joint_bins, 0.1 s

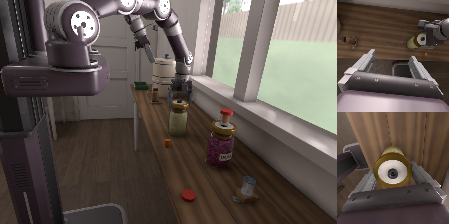R joints -32 58 20 62 1 40 124, 486 76 909, 0 1 -100, 100 -5 0, 91. L joints 25 5 14 136 82 16 66, 386 274 1101, 46 -8 -89, -17 -98 0, 94. Torso joints 809. Base. Camera 123 -784 1219, 31 88 -35, 95 -31 7

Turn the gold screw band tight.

128 127 128 129 128 127 128 255 128 128 128 128 128 128 128 255 128 128 128 128
